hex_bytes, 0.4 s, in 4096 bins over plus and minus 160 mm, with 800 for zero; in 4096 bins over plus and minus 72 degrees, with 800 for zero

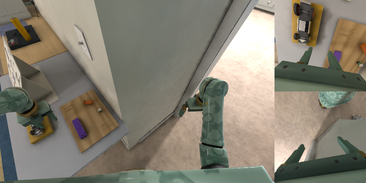R 279 570 276, 0 100 0, -100 0 -5, 110. L -431 571 234, 0 100 1, 79 0 62, 52. Base. Camera 660, 0 81 59, 100 0 0

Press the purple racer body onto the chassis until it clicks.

800800800800800800000519B63838800800800873800800800
